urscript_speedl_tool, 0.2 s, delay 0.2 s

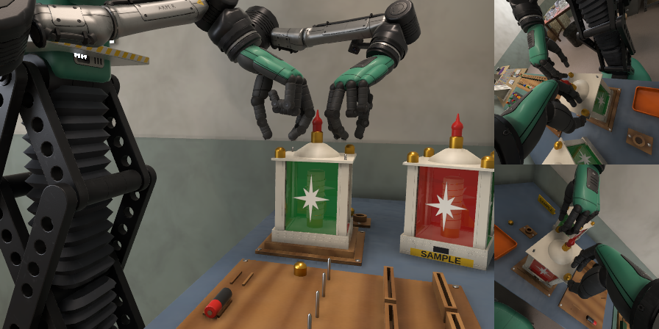R 54 29 645, 0 100 1, 98 0 -17, 26, tips 15 26 124, 23 67 125, 6 67 125, -10 40 66, -22 39 60. L 184 31 713, 0 100 0, 88 0 47, 26, tips 15 -26 125, 24 -68 125, 6 -68 126, -10 -40 66, -21 -39 59. Base. Camera 1028, 0 13 99, 100 0 0

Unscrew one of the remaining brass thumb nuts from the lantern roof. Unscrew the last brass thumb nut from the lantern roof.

speedl(in_tool([0.000, 0.001, 0.037, 0.00, 0.00, 0.00]), a=5) # right
rq_move(187) # right
set_thumb([0.000, 0.000, 0.000]) # right
set_index([0.000, 0.000, 0.000]) # right
set_middle([0.000, 0.000, 0.000]) # right
set_ring([0.000, 0.000, 0.000]) # right
set_little([0.000, 0.000, 0.000]) # right
speedl(in_tool([0.000, 0.001, 0.039, 0.00, 0.00, 0.00]), a=5) # left
rq_move(185) # left
set_thumb([0.000, 0.000, 0.000]) # left
set_index([0.000, 0.000, 0.000]) # left
set_middle([0.000, 0.000, 0.000]) # left
set_ring([0.000, 0.000, 0.000]) # left
set_little([0.000, 0.000, 0.000]) # left
set_base([0.000, 0.000, 0.00])
